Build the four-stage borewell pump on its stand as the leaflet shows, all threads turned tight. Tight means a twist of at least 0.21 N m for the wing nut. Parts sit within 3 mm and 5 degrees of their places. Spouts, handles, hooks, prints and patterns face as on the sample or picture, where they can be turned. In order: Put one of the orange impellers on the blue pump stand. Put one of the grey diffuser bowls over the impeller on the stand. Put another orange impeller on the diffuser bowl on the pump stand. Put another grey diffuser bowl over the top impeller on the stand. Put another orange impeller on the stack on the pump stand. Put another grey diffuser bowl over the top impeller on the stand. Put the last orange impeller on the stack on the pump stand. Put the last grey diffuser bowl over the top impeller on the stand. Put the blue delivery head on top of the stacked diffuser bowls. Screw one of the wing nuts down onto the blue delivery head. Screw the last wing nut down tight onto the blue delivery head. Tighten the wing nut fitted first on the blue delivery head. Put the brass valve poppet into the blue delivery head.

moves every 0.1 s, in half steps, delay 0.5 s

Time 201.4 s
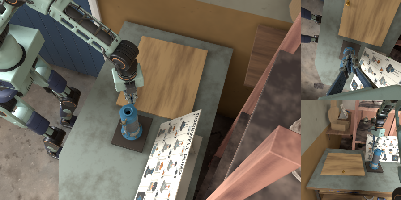C564 R475754376499600500598501522002e404650413

hold
R500496502500502498510
R500496502500502498508
hold
hold
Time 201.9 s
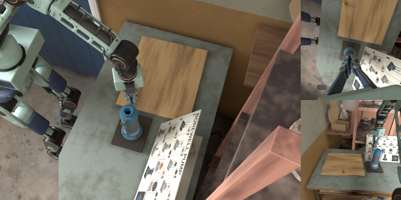C564 R475754376499600500599501516002e404650414

hold
hold
hold
hold
R499502498
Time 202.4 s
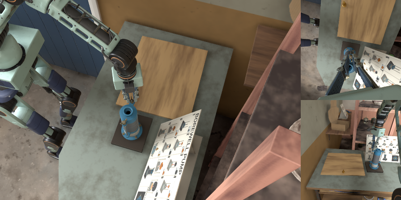C564 R475753377500600500599500515014e404649414

hold
R500502500
hold
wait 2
R500486500
R500472502
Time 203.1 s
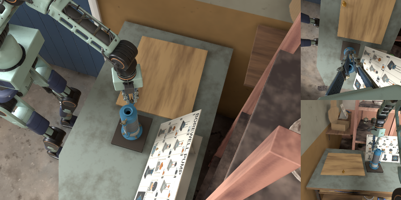C564 R475753376499600500599501515014e404649414

R498464510504504501500
R497470522508508502520
R495494544518520502500
R493522568529530501500
R490544582535534500500
R490556588535536499500
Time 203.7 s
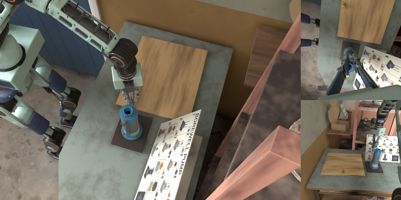C564 R475751376500600500599500515014e403649414

R490560590534536494500
R490560590535536492500
R490558590536538488500
R492558589536538486500
R492560589535538484500
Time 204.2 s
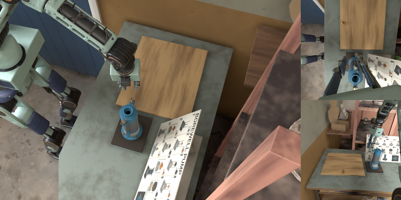C564 R474752391501598520600501494034e402648413

R493560587533536483500
R493554579527534482500e505522439
R492550572523532481500e502536416
R491542562521526483500e508546419
R492534549516520485500e521546450
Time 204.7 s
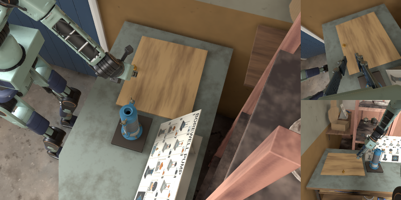C564 R471769416520586547592500460034e400647409

R496524534511514490500e524534479
R500514518506508493500e518518494
R500506506503504497500e507508498
Re500502498
hold
